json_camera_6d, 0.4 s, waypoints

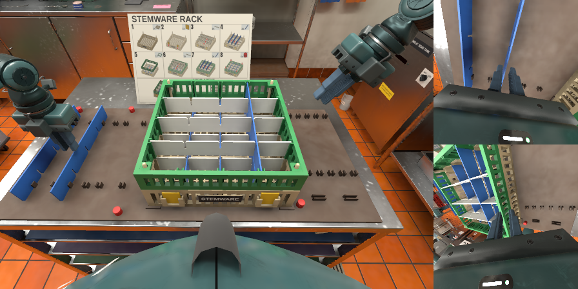R 245 -112 491, -50 57 65, 86 34 37, 15. L -390 3 563, 0 67 74, 100 1 -1, 15. Base. Head 0 48. Camera 504, 0 -67 -74
{"right": {"position": [0.245, -0.112, 0.491], "rotation": [0.008, -0.745, 0.667, 0.864, 0.341, 0.370], "gripper": 0.015}, "left": {"position": [-0.390, 0.003, 0.563], "rotation": [0.008, -0.743, 0.669, 1.000, 0.005, -0.006], "gripper": 0.015}, "base": [0.000, 0.000, 0.000], "head": [-0.001, 0.839]}

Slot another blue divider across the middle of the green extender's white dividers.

{"right": {"position": [0.245, -0.112, 0.491], "rotation": [0.008, -0.745, 0.667, 0.864, 0.341, 0.370], "gripper": 0.015}, "left": {"position": [-0.389, 0.023, 0.585], "rotation": [0.007, -0.744, 0.668, 1.000, 0.004, -0.006], "gripper": 0.015}, "base": [0.000, 0.000, 0.000], "head": [0.000, 0.837]}
